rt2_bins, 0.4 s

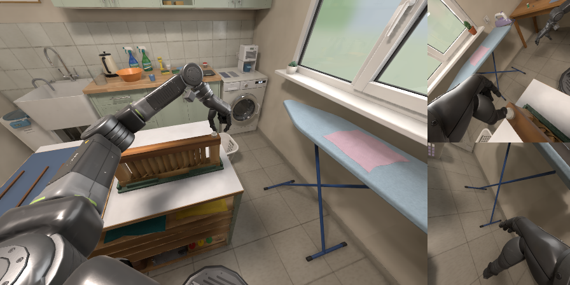R 213 -398 665, -3 -3 -100, 95 -30 -2, 96, tips 15 -12 123, 21 106 124, 4 106 125, -13 107 122, -28 104 102. L 533 169 1084, 0 0 -100, -24 97 0, 15, tips 15 -25 124, 15 -68 125, 6 -43 73, -10 -40 66, -21 -39 59. Base. Head 20 40. Camera 80 29 1423, 71 26 -66, 34 -94 -1

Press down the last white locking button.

0 128 128 128 128 128 128 0 128 128 128 128 128 128 128 128 128 128 128 128 128 128 128 128 128 121 128 128 130 207 128 137 129 127 120 129 128 128 130 128 128 129 128 128 130 128 128 128 128 128
